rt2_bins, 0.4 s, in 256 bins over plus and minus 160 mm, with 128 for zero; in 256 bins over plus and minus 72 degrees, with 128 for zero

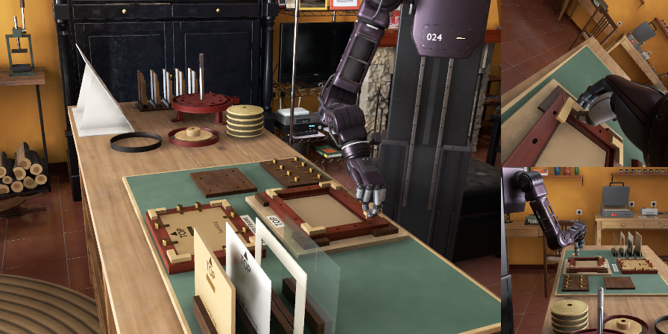R 472 -142 75, 0 -1 -100, 80 60 0, 9, tips 12 27 105, 20 49 106, 6 49 106, -8 36 47, -18 35 43. Base. Camera 1566 -136 568, -91 -23 -35, -25 97 2

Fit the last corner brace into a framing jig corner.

0 130 133 124 128 128 128 255 128 128 128 128 128 128 128 128 128 128 128 128 128 128 128 128 128 128
